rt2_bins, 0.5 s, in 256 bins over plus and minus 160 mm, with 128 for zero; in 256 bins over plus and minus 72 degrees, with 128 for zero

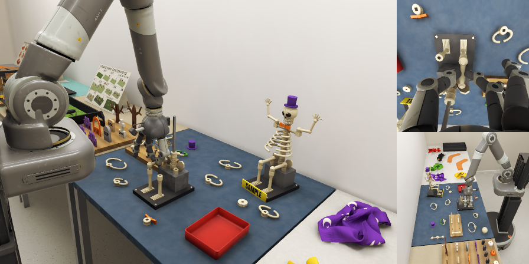R 432 127 135, 4 0 -100, -15 99 -1, 5, tips 0 -16 176, 30 95 176, 0 13 178, -30 95 176. Base. Camera -13 -755 636, 54 76 -37, 82 -56 5

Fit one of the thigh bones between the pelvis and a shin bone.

0 128 128 119 128 128 128 255 128 128 128 128 128 128 128 128 128 128 128 128 128 128 128
